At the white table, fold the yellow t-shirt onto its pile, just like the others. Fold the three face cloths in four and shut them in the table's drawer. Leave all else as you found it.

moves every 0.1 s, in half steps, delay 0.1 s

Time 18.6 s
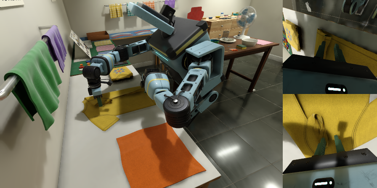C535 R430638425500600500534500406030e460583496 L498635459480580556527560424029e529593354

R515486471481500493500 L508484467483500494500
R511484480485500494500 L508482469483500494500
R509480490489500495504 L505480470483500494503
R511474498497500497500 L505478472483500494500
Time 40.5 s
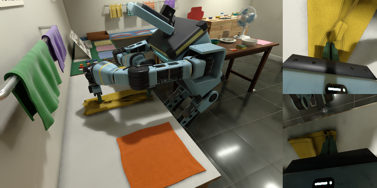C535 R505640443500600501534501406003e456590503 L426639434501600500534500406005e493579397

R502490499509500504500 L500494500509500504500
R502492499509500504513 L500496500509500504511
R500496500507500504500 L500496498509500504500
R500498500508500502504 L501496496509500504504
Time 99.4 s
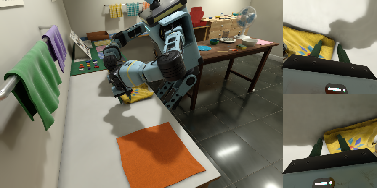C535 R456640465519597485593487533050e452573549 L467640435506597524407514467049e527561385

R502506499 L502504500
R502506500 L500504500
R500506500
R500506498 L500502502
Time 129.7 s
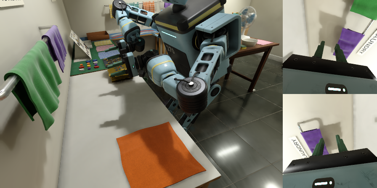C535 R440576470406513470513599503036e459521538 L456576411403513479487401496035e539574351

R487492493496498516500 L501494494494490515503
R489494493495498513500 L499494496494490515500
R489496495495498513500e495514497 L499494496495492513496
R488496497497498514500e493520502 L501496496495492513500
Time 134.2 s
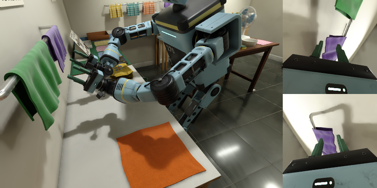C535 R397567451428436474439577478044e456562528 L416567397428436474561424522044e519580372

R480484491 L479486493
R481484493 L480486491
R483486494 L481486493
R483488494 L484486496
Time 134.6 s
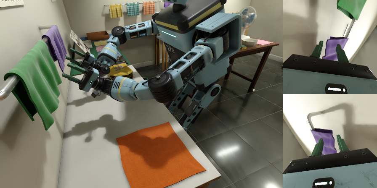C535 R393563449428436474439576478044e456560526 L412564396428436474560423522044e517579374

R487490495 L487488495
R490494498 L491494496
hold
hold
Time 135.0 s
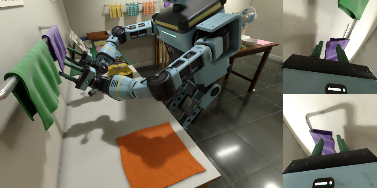C535 R390562448428436474439577478044e456559525 L410562395428436474560423522044e516577375

R500500500500500500492 L500500500500500500492
hold
hold
hold
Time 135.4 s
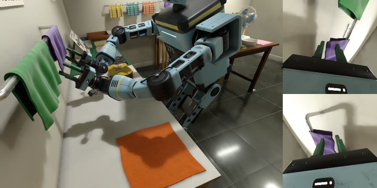C535 R390562448428436474439577478036e456559525 L410562395428436474560423522036e516577375

R502500500500500500491 L500500500500500500491
hold
hold
R498500500500500500490 L500500500500500500491
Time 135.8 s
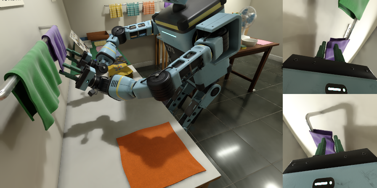C535 R391562448428436474439577478027e456559525 L410562395428436474560423522027e516577375

hold
R500500500
hold
hold
R500500500500500500492 L500500500500500500492
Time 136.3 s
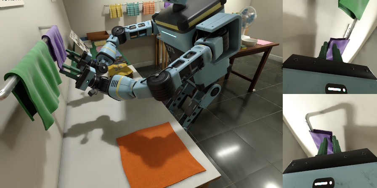C535 R390562448428436474439577478017e456559525 L410562395428436474560423522018e516577375

hold
hold
hold
R500500500500500500495 L500500500500500500495
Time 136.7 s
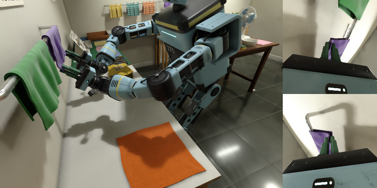C535 R390562448428436474439577478007e456559525 L410562395428436474560423522009e516577375

hold
hold
hold
hold
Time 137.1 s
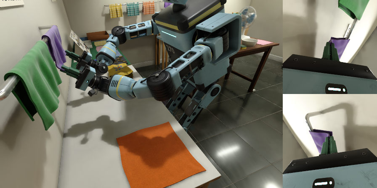C535 R390562448428436474440577478003e456559525 L410562395428436474560423522003e516577375

L500500500500500500490
hold
hold
hold
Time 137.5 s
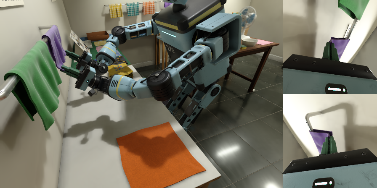C535 R390562448428436474440577478003e456559525 L409562395428436474560423522003e516577375

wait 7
R511498505 L512498503
R521496507500502498500 L523496508500500498500e511494482
R524494510 L527496509
R527494509500500498500 L526494510500500498500
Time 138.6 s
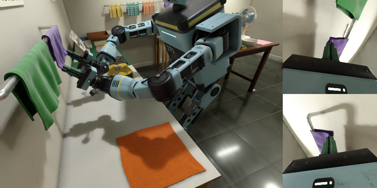C535 R393561449427437474440577479003e456558528 L413561396427437474560423522003e517577372

R526496510 L525494508500500498500
R527492509501500496500e496482517 L525492508501500496500
R526492510501500496500 L527494509501500496500
R528492511503500497500 L530492511503500497500
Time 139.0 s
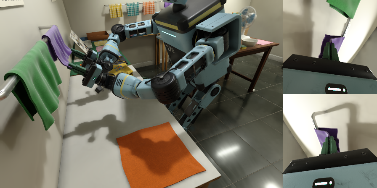C535 R398560451426438474442578479003e455556531 L417560398426438473558421521003e520577369

R528490511503500495500 L530490511503500495500
R530490511501500494500 L530490511501500494500e515490481
R532488512501500494500 L533488510501500494500
R532486514502500492500 L533486510502500492500
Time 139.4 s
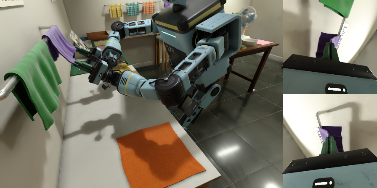C535 R405558453424441473445581480003e454553536 L424558400424441473555419520003e523576365

R534484514504500491500 L535484510504500491500
R536480515504500491500e500474525 L536480513505500489500
R538476513505500487500e501468523 L538476513505500487500
R538474513506500485500e502470527 L538474513506502485500
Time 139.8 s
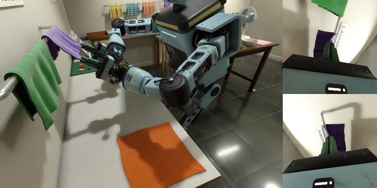C535 R413554457419448471451586483003e455547543 L433554403419449471548414518003e527574360

R537472515506500483500e503472530 L538472513506500483500
R539470518504500483500e505470530 L540470514506500483500
R541472518507500481500e506470526 L542472514507500481500
R541474516507500479500e506468526 L542472514507500479500
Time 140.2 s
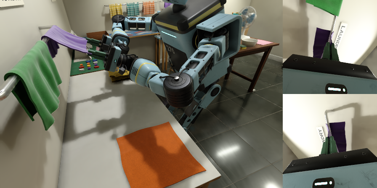C535 R420549460414459470461591486003e455542547 L440549405414459469539409514003e529571357

R541478516507500479500e505472520 L542478514508500477500
R541474516507500479500 L544474515509500480500e495474495
R541478516508500477500 L544480515507500479500
R543472517507500479500 L544474515507500479500
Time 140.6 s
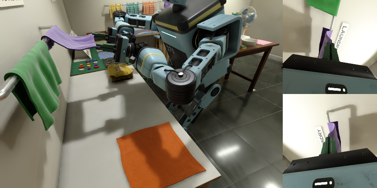C535 R429544463409475467476597492003e457536552 L449544408409474468524403509003e530566355

R543482517510500478500 L544482515508500475500
R541482516510500478500 L541482516510500476500
R539486516508500477500 L540486514510500476500
R537490515508500477500 L538490513508500477500
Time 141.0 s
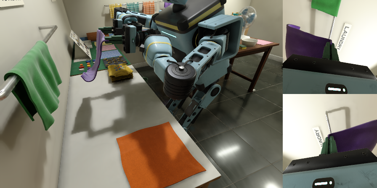C535 R440538467406494466494600498003e459529555 L460538412406494467506400502003e526560357

R537496515508500477500 L538494513508500477500
R537498515510500478500e508474500 L536500513508500477500e482468514
R534500512510500478500e507474498 L534502514508500477500e494420501
R533502510508502477500e507478496 L532500512508498477500e508388494
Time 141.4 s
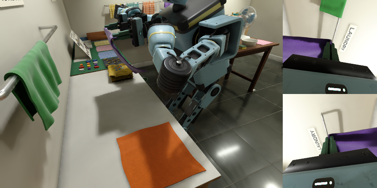C535 R447537470406509466509600504003e460526555 L467537414406510467491400497003e523556359

R531502509508502477500e509472498 L531502509508498477500e513400497
R528502511508500477500e515460506 L529504509510500478500e510428500
R524504510507500479500e520456511 L527506507509500480500e512454501
R522506510507500481500e518462511 L523504506507500479500e508464502
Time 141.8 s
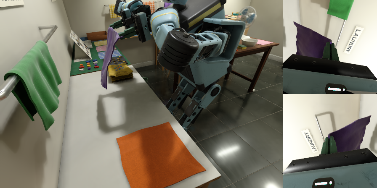C535 R454538473409527468525596509002e462519555 L474538416409526467475403491003e525536358

R517508506507500481500e512476509 L517506506507500479500e508468502
R513508505507500481500e505492505 L513508507507500481500e510468500
R509512504507500481500e503496505 L509512504506500483500e513474499
R509516504506500483500e500502502 L510516502506500483500e509484498
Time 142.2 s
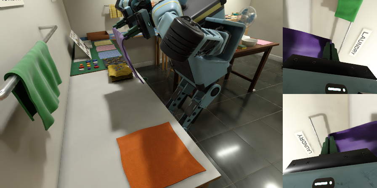C535 R458539474414540469538592514002e465514557 L478539418414540469462409486003e527529358

R510520502506500485500e498504501 L510520502506500483500e505488497
R508524502506500485500e496508499 L509524504506500483500e505490497
R508526502506500485500 L507526504506500485500e505496495
R505526503506500485500 L506526501505500487500e507496496
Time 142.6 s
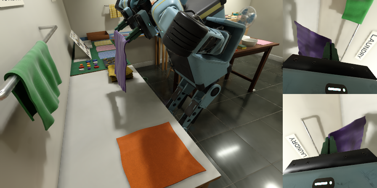C535 R460544475420553472550585518002e464515557 L480544419420553471450415482003e529526358

R505526503505500487500 L506528501505500487500e507496496
R506526501505500487500 L506526501505500487500e508496494
R504530501505500487500 L503528503505500487500e505498495
R502528500505500489500 L502528500505500489500e505500497
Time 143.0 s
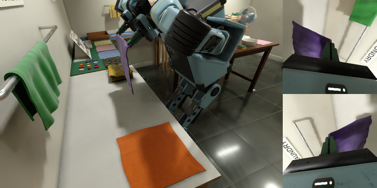C535 R461549475425561474557580521002e463517557 L481549419425560473443420480003e530525357

R502528500503500488500 L502526500503500488500e504496499
R502526500503500488500 L504528501503500488500e505496497
R501528502504500491500 L502528500505500489500e505500497
R502524500504500491500 L502524500504500491500e505500495
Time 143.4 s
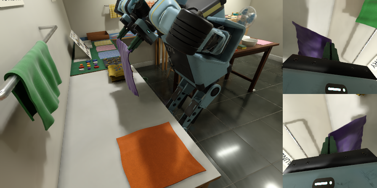C535 R461555475431568475564574523002e462519557 L482555419430567475437426478003e531524357

R500516500 L500516500e505496495
R500506500 Le502496499
L500500502500500498500
hold
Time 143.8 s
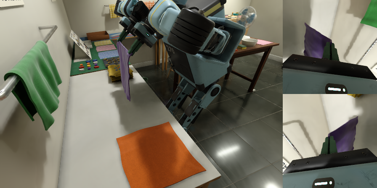C535 R462559476433571477566571524002e462521557 L482559419433570476434429476003e532524356

L500500500
hold
hold
hold
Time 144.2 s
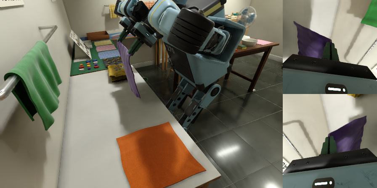C535 R462559476433571476566571524002e461521557 L482559419434571476433429476003e532524356

hold
hold
hold
hold
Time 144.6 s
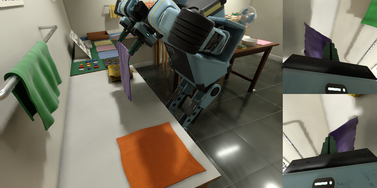C535 R462559476433571476566571524002e461521557 L482559419434571476433429476003e532524356

hold
hold
hold
hold
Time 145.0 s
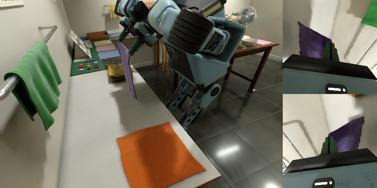C535 R462559476433571476566571524002e461521557 L482559419434571476433429476003e532524356

hold
hold
hold
hold
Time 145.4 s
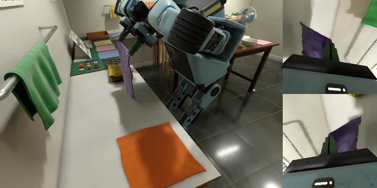C535 R462559476433571476566571524002e461521557 L482559419434571476433429476003e532524356

hold
hold
hold
hold
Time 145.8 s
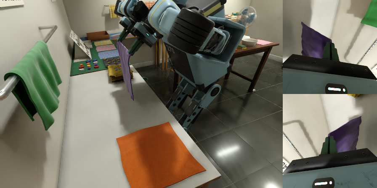C535 R462559476433571476566571524002e461521557 L482559419434571476433429476003e532524356

hold
hold
hold
hold
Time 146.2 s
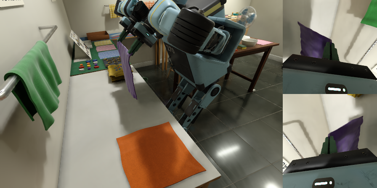C535 R462559476433571476566571524002e461521557 L482559419434571476433429476003e532524356

hold
hold
hold
hold
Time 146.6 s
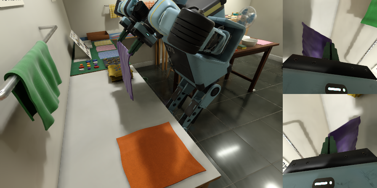C535 R462559476433571476566571524002e461521557 L482559419434571476433429476003e532524356

hold
hold
hold
hold
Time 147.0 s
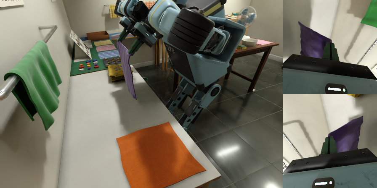C535 R462559476433571476566571524002e461521557 L482559419434571476433429476003e532524356

hold
hold
hold
hold
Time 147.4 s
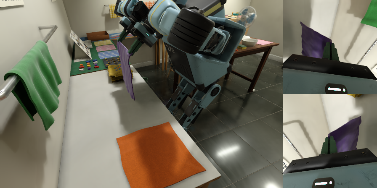C535 R462559476433571476566571524002e461521557 L482559419434571476433429476003e532524356

hold
hold
hold
hold
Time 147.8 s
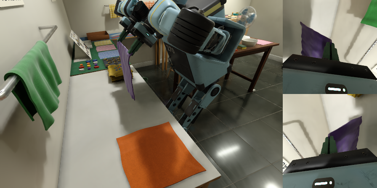C535 R462559476433571476566571524002e461521557 L482559419434571476433429476003e532524356

hold
hold
hold
hold
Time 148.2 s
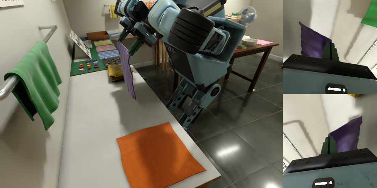C535 R462559476433571476566571524002e461521557 L482559419434571476433429476003e532524356

hold
hold
hold
R500510500501500494500 L500510500503500497500
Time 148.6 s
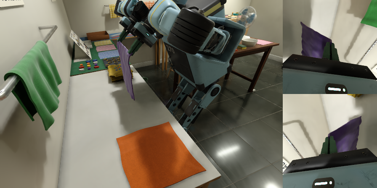C535 R462559476433571476566571524002e461521557 L482559419434571476433429476003e532524356

R500520500502498490500 L500520500504502491500
R498524500503498488500 L500524498505502489500
R498524500505500489500 L500524500505500489500
R500526500505500489500 L500526500505500489500
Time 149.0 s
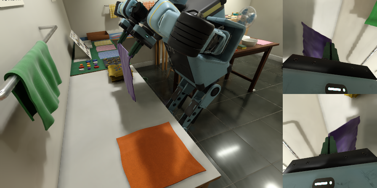C535 R461562476437574477570567525002e461523557 L482562419437574478430433475003e532526355

R500526500505500489500 L500526500503500486500
R500526500505500487500 L500526498503500486500
R500526500505500487500 L500526500505500487500
R500528500505500487500 L500528500505500487500
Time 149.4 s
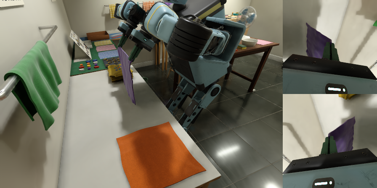C535 R461567476444580480576559528002e460526557 L482567419444580480424441473003e531529355

R498528500503500486500 L499528498505500487500
R498530500504500484500 L499528498505500487500
R498528500506500485500 L498528500506500485500
R492528498506500485500 L492528498506500485500
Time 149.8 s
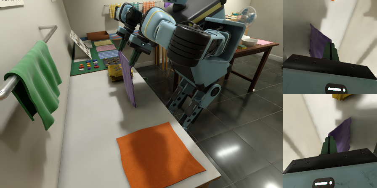C535 R461574475453586482581550529002e459530557 L482574419452586483419449471003e531533354

R485526494506500485500 L487528495506500483500
R473526491506500483500 L474526490506500483500
R462526487506500483500e496514491 L462526487506500483500
R453526482506500485500e495514486 L452526484506500483500
